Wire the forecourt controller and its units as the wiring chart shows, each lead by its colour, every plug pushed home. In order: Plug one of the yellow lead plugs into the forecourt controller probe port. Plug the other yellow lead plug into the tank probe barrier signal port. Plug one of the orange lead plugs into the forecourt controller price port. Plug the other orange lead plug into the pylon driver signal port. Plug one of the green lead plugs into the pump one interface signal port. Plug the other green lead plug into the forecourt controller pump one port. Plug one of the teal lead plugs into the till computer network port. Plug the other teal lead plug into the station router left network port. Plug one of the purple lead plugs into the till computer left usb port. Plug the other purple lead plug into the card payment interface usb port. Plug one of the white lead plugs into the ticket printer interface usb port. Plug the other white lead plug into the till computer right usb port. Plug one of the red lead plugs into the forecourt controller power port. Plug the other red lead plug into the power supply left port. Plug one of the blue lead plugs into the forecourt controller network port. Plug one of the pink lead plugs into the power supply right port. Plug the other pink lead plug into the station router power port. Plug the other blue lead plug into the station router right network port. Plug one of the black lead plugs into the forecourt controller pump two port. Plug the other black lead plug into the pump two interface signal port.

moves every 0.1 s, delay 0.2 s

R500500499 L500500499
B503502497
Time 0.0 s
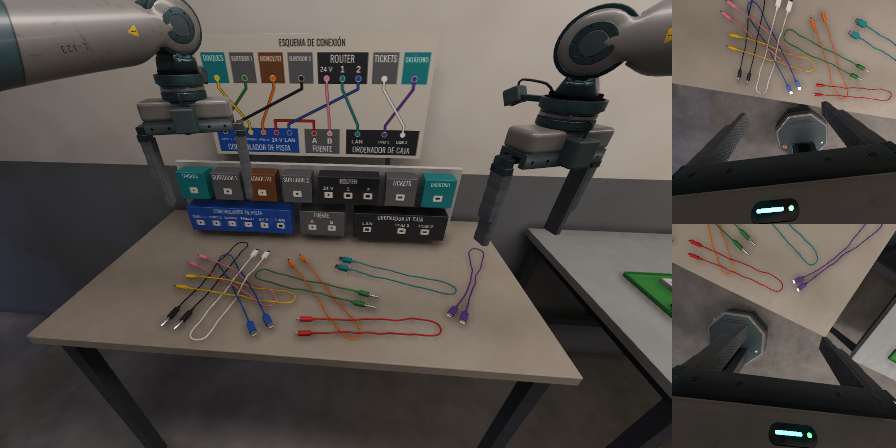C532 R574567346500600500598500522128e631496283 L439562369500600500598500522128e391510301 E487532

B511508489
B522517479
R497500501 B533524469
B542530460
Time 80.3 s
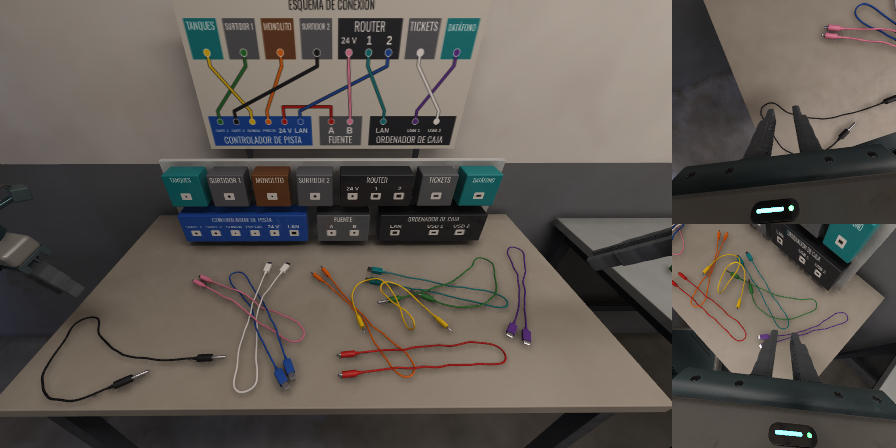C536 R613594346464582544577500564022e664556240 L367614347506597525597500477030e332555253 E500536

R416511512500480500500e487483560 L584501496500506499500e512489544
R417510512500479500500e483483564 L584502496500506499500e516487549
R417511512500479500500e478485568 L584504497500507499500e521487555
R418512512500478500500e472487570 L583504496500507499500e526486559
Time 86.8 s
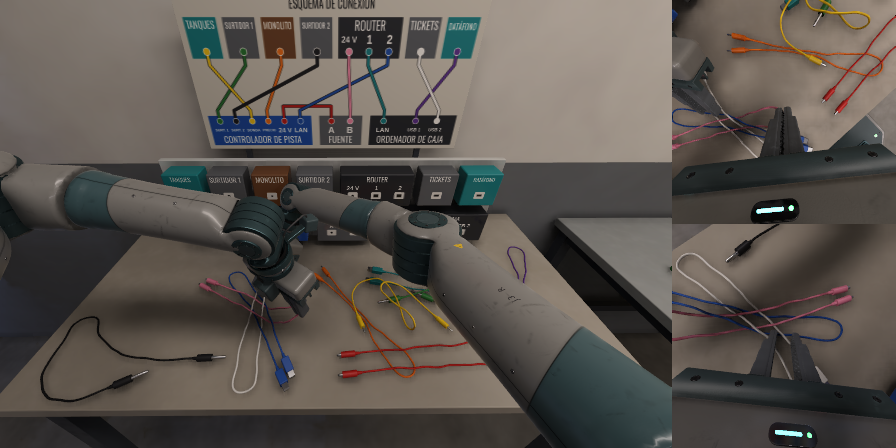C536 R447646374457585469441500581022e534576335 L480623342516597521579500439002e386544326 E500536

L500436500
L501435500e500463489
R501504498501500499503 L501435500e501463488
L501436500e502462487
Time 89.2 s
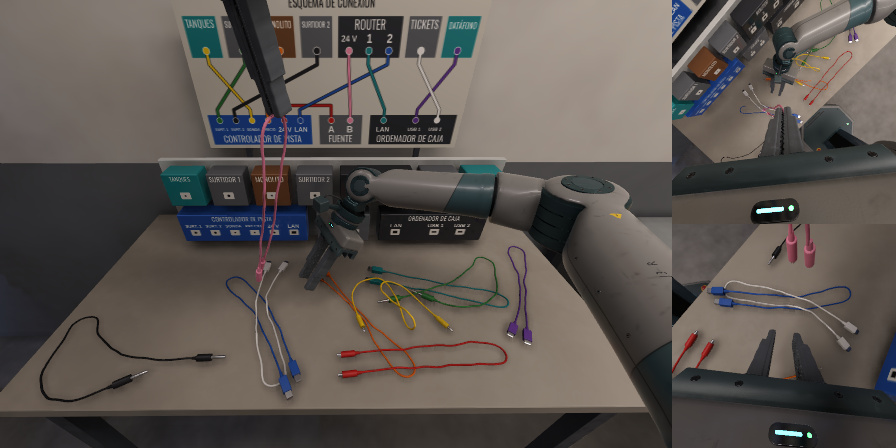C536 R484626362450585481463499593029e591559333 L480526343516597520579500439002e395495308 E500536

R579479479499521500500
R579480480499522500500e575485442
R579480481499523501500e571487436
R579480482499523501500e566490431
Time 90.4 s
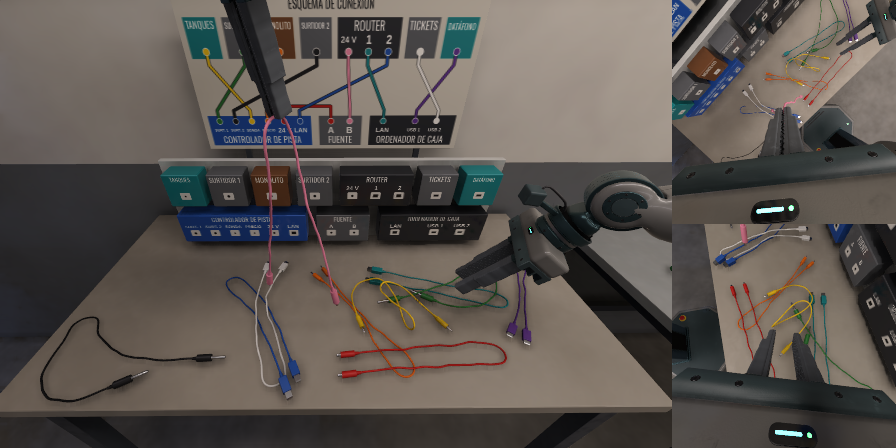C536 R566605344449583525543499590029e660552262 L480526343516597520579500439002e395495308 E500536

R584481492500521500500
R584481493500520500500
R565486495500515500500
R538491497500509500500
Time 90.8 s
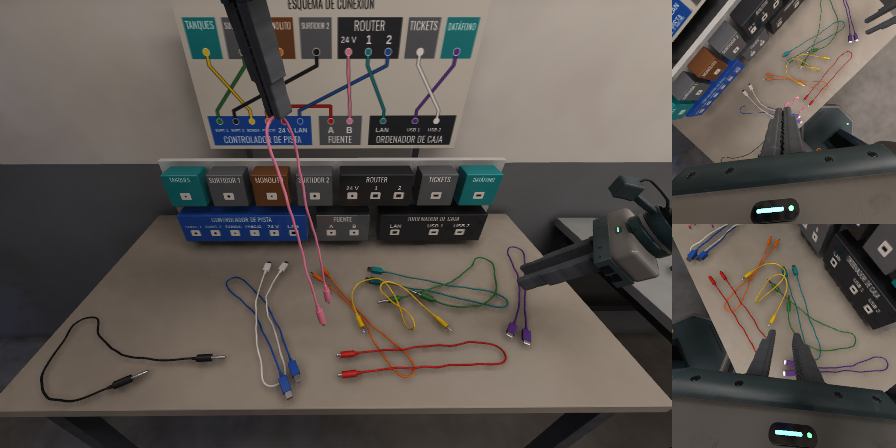C536 R594599341456582537564500577029e664556240 L480526343515597520579500439002e395495308 E500536

R514497499
hold
hold
hold
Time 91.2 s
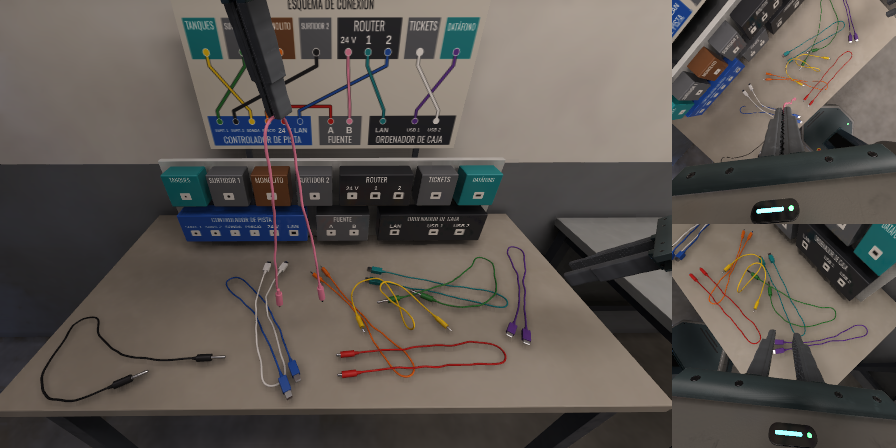C536 R607596340460582541572500569029e664558235 L480526343515597520579500439002e395495308 E500536

hold
hold
L498500499
R498500499 L497500498
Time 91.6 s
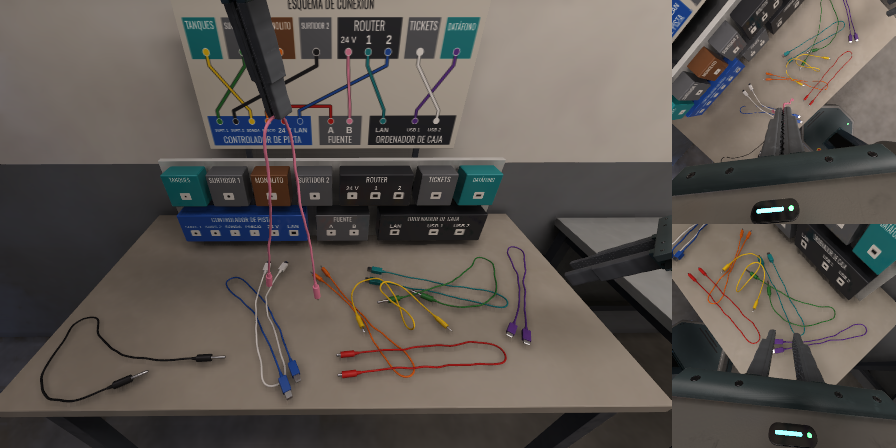C536 R607596340460582541572500569029e664558235 L480526343515597520579500439002e395495308 E500536

hold
hold
R499499499 L499500499
hold
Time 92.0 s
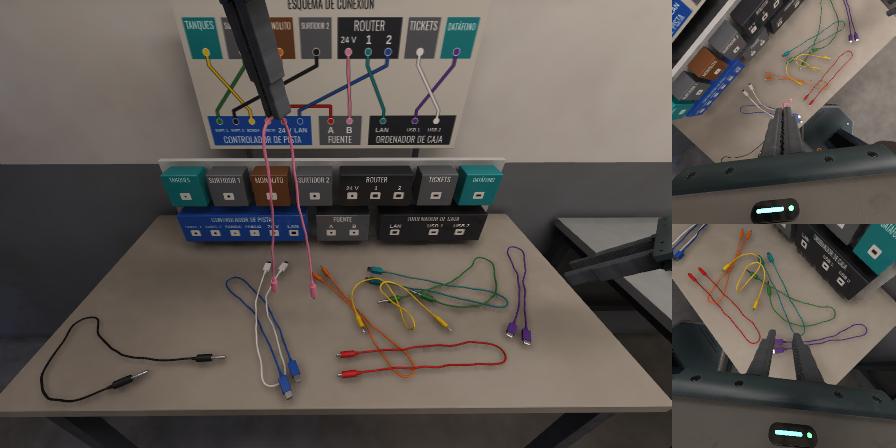C536 R607596340460582541572500569029e664557235 L480526343515597520579500439002e395495308 E500536

hold
hold
hold
hold
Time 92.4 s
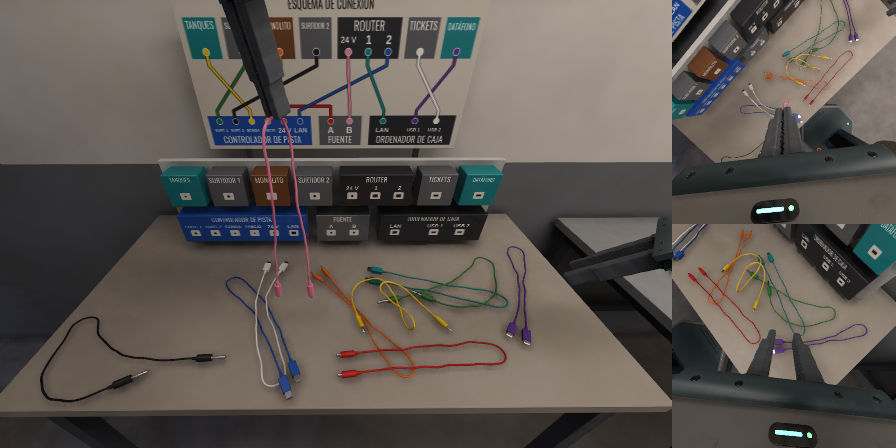C536 R607596340460582541572500569029e664557235 L480526343515597520579500439002e395495308 E500536

R504499499500501500500
R527494499500505500500
R553488500500510500500
R565485501500511500500
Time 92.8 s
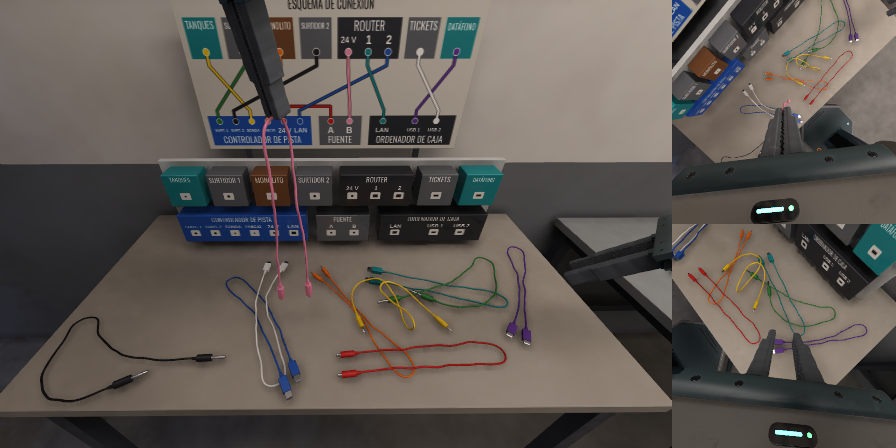C536 R607596340460582541572500569029e664557235 L480526343515597520579500439002e395495308 E500536

R562485502500510500500
R548489504501508500500
R534492505
R519496503500503499500 L499500499
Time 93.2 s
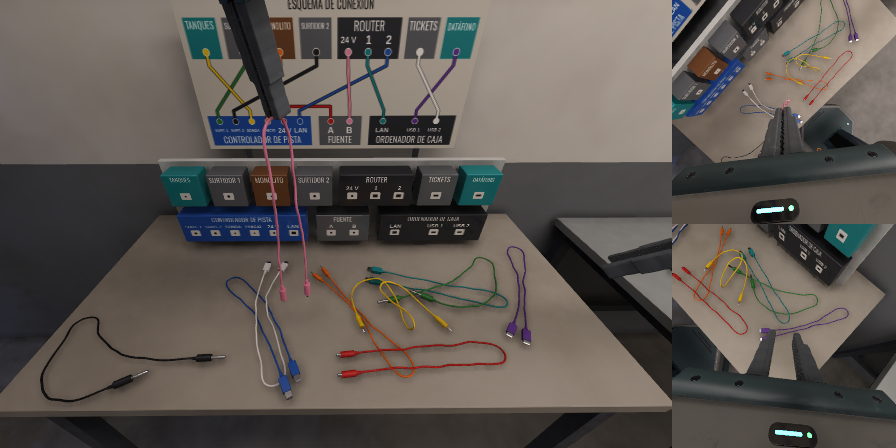C536 R628591340465582545580501560029e664559229 L480526343515597520579500439002e394495308 E500536

hold
R502499500
hold
hold
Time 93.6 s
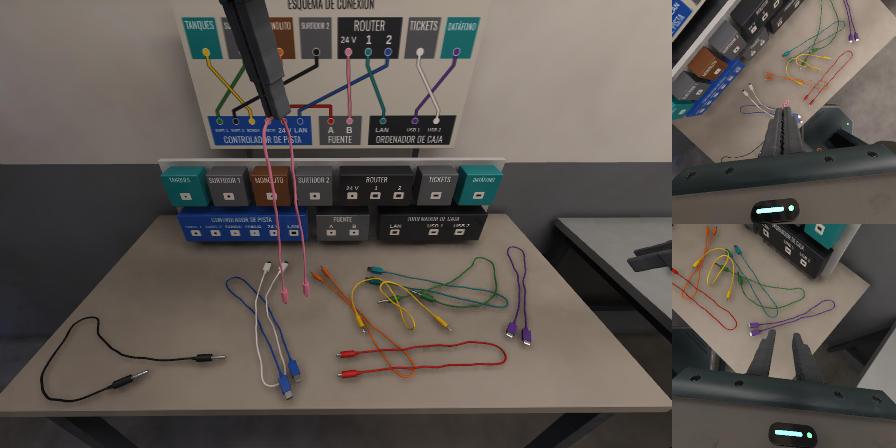C536 R635590342467582547582500557029e664558229 L480526343515597520579500439002e395495308 E500536

hold
hold
hold
hold
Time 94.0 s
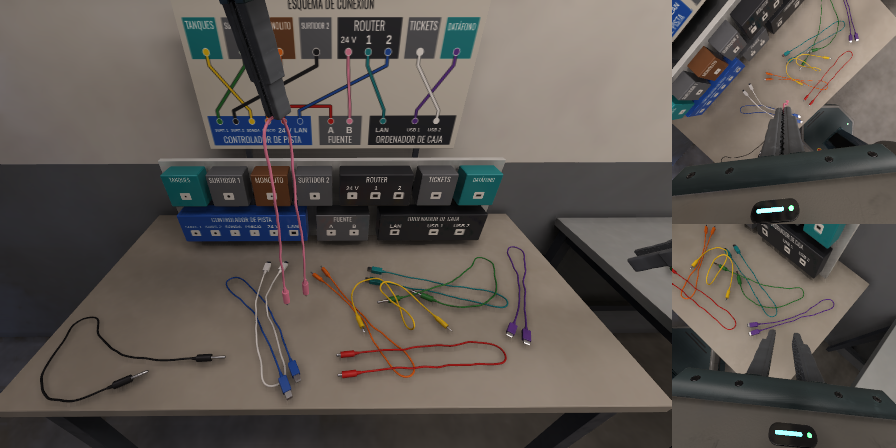C536 R635590342467582547582500557029e664558229 L480526343515597520579500439002e395495308 E500536

hold
hold
hold
hold
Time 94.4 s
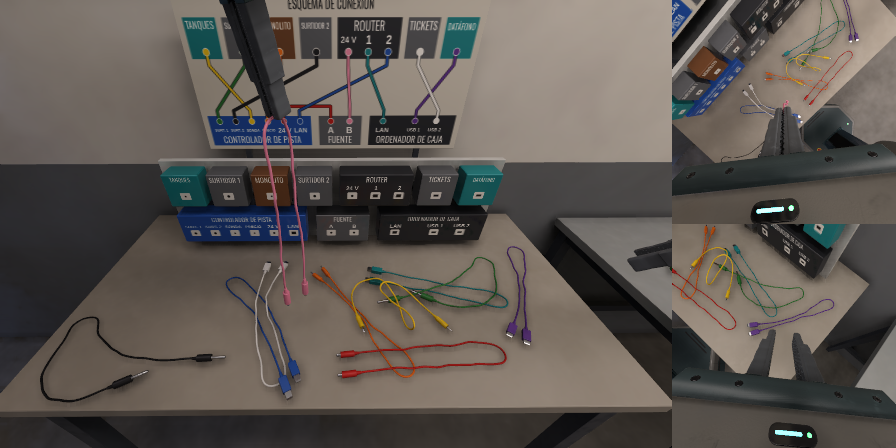C536 R635590342467582547582500557029e664558229 L480526343515597520579500439002e395495308 E500536

hold
hold
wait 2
L496500499500499499500
L493501499
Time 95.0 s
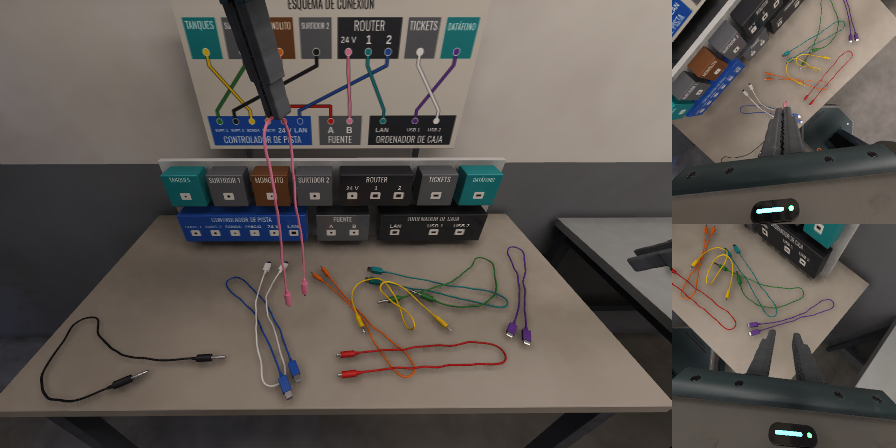C536 R635590342467582547582500557029e664558229 L480526343515597520579500439002e395495308 E500536

L489501499500498499500
L485502500500497500500
L482502500500496500500
L478502500500495500500
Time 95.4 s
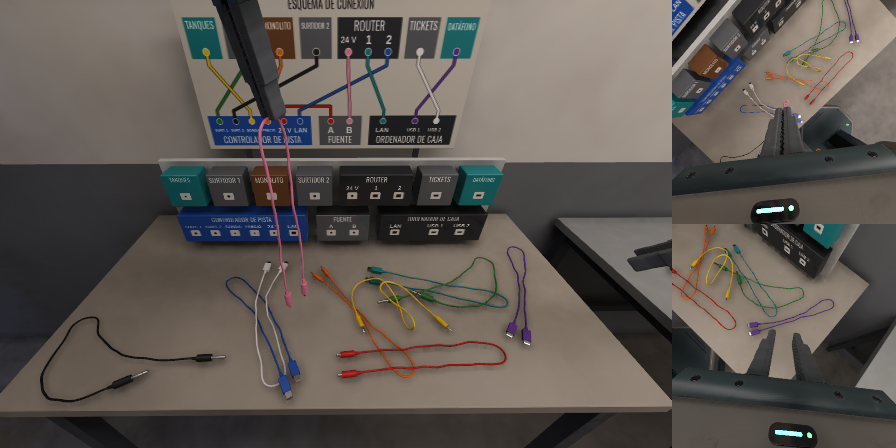C536 R635590342467582547582500557029e664558229 L477526344516597521581499441002e392496308 E500536

L473503500500494500500
L469503500500493500500e478504489
Re500503500 L465504501500492500500e485502492
L463504501500492501500e475506486
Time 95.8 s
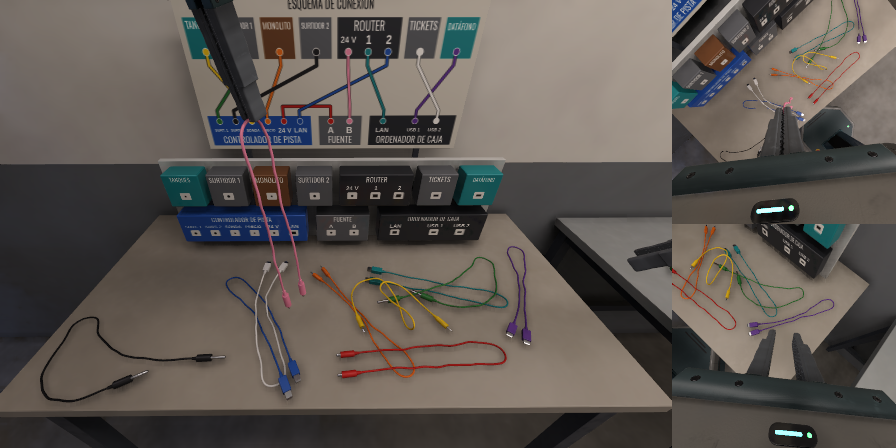C536 R635590342467582547582500557029e664558229 L469527344515597522584499446002e386498305 E500536

L463506501500492501500
L464508500500492500500
L468513500500493500500
L472518500500494500500
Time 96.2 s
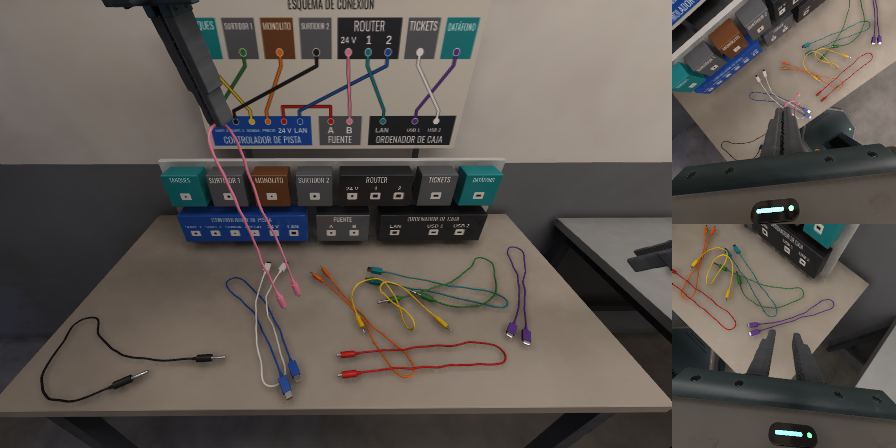C536 R635590342467582547582500557029e664559229 L457529345512597523589500454002e378500301 E500536

L477523501500495500500
L481526500500496500500
L486530500500497500500
L484532501500498500500
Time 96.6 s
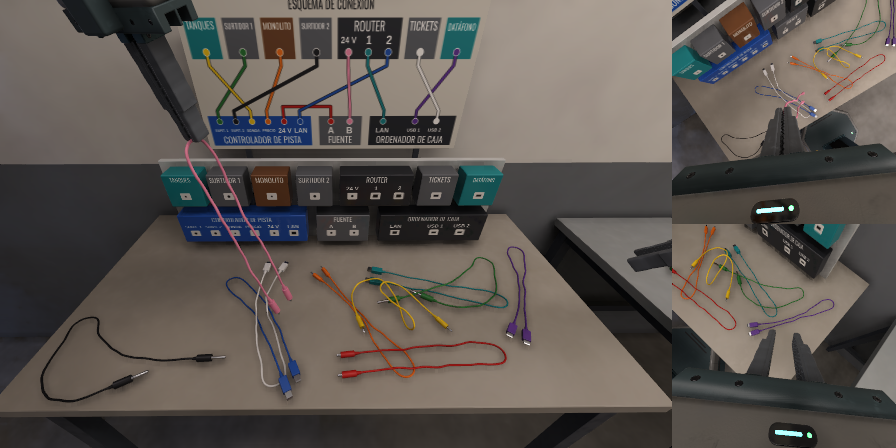C536 R635590342467582547582500557029e664559229 L449536346511597524592500460002e371506299 E500536

L466532510e474524490
L445531520500499500500e465531482
L433531524e463534479
L434532524e467535480
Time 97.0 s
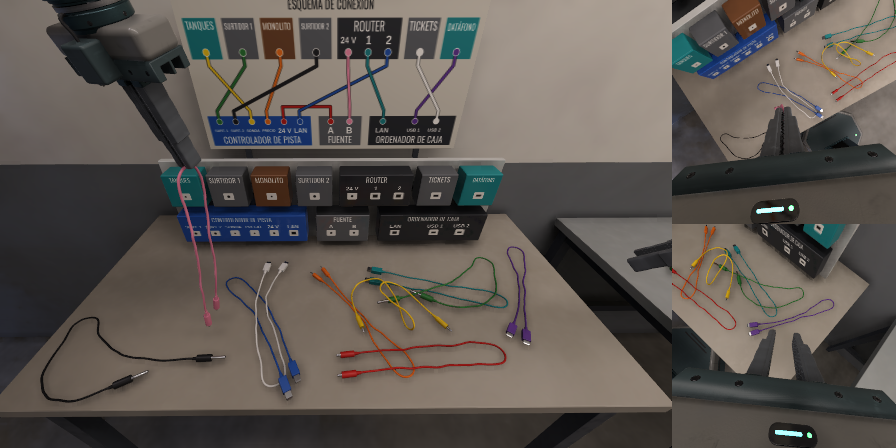C536 R635590342467582547582500557029e664559229 L442546348510597524592500462002e366511298 E500536

L440533522e472532481
L444535521
L445537520
L446539520
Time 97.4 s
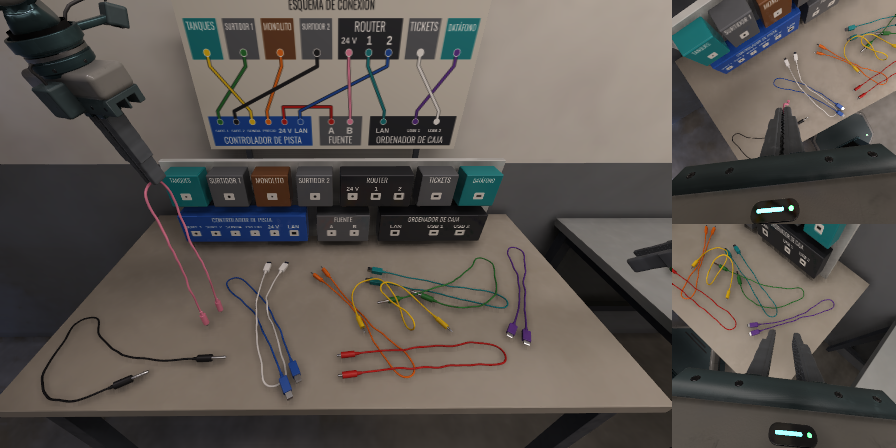C536 R635590342467582547582500557029e664559229 L421556356511597523593499462002e355523291 E500536

L447542519
L449543519
L450545518e486523485
L451546518
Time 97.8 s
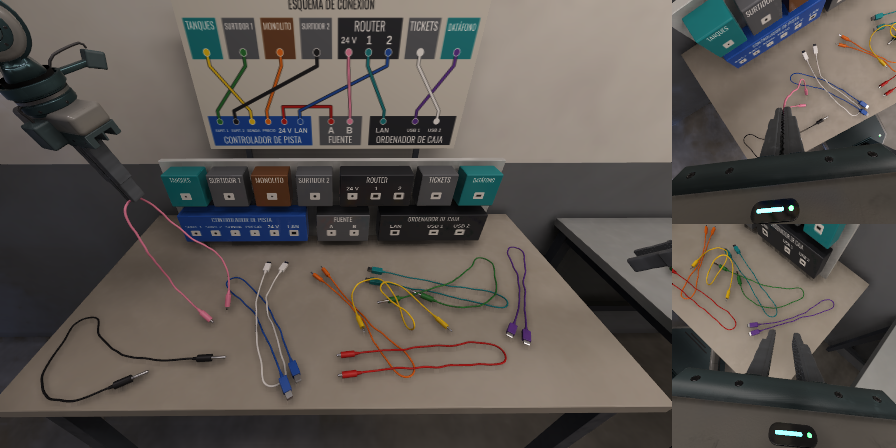C536 R635590342467582547582500557029e664559229 L401572364511597523592499462002e346535285 E500536

L453548517
L455550517
L456551516
L458552516
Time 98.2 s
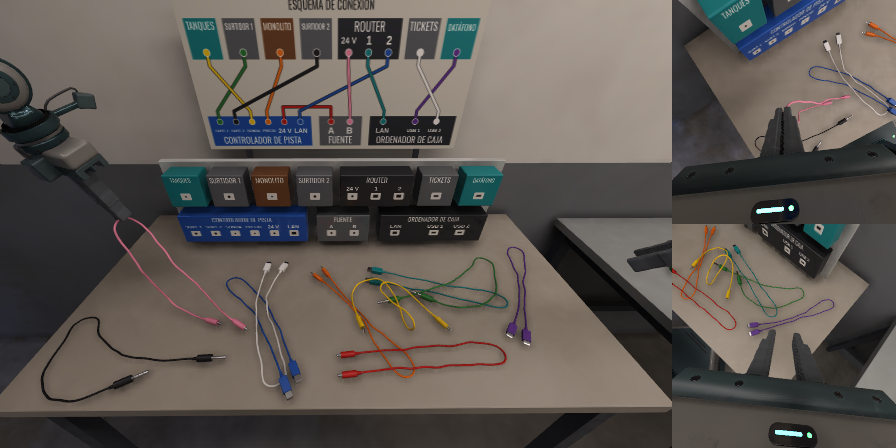C536 R635590342467582547582500557029e664559229 L387585370510597523592499462002e343541281 E500536

L460554515
L462556514e497518497
L464558513e499516501
L466559512e500516502
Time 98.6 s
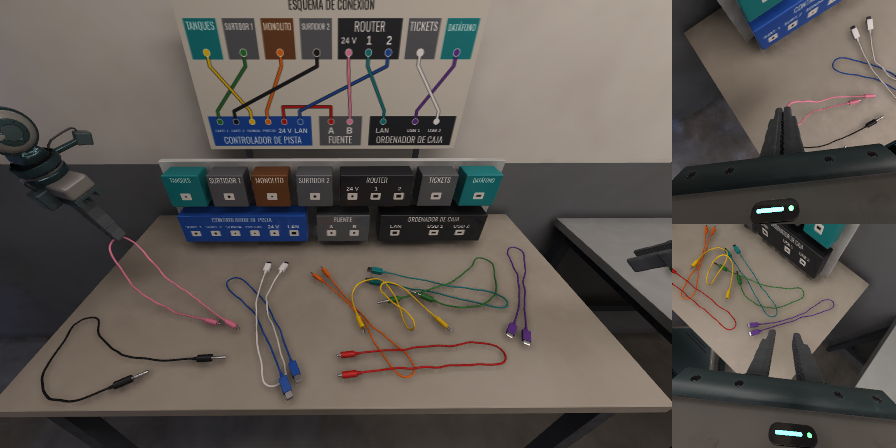C536 R635590342467582547582500557029e664559229 L373603376510597523592499462002e341548280 E500536

L471561511e501517503
L475562510
L481558507
L486551505
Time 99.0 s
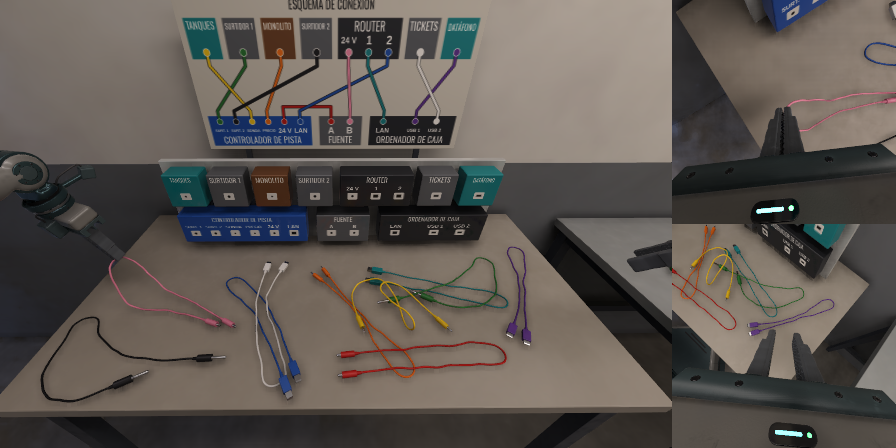C536 R635590342467582547582500557029e664559229 L362623380510597523593499462002e341554280 E500536

L492538503
L496528501
L499519501
L500515499500500500527
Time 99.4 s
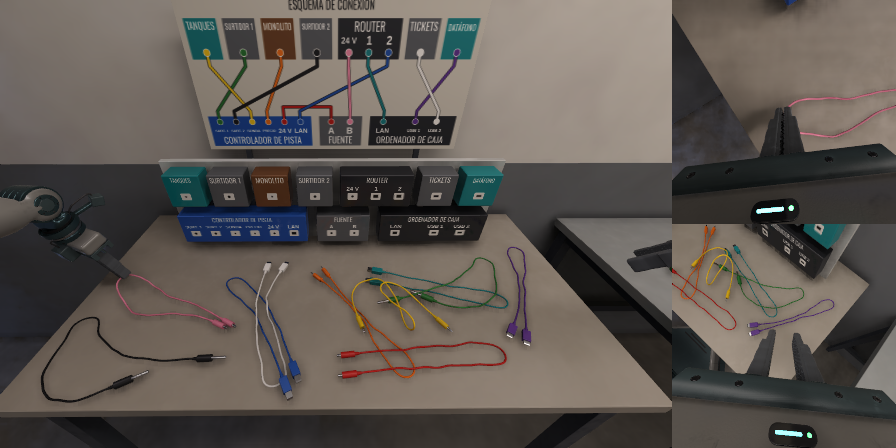C536 R635590342467582547582500557029e664559229 L358641382510597524593500462002e342561283 E500536

L501510500
L500507499
hold
hold
